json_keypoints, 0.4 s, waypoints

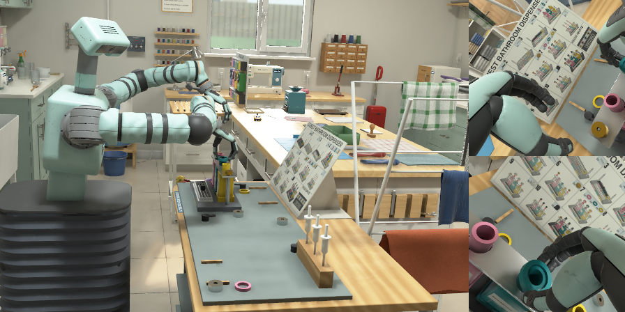R 503 111 167, -8 7 -99, 100 -1 -8, 34, tips 12 15 104, 21 62 105, 5 60 105. L 498 259 274, 0 -1 -100, -94 35 0, 44, tips 12 -11 104, 20 -67 105, 6 -68 105. Base. Camera 198 -1735 631, 18 95 -24, 98 -17 5
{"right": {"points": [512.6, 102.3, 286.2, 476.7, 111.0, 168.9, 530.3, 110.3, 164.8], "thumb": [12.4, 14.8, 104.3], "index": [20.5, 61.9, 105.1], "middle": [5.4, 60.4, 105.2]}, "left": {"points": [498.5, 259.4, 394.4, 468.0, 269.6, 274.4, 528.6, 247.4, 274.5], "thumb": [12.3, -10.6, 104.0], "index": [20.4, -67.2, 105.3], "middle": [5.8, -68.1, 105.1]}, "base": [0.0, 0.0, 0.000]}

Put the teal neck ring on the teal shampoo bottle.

{"right": {"points": [509.3, 106.4, 273.8, 483.4, 111.6, 155.1, 522.6, 111.0, 153.1], "thumb": [12.6, 21.3, 103.4], "index": [19.8, 58.7, 104.5], "middle": [5.4, 57.3, 104.4]}, "left": {"points": [498.6, 259.8, 394.4, 468.4, 270.5, 274.4, 528.5, 247.7, 274.4], "thumb": [12.4, -10.7, 104.0], "index": [20.4, -67.4, 105.3], "middle": [5.8, -67.9, 105.1]}, "base": [0.0, 0.6, 0.000]}
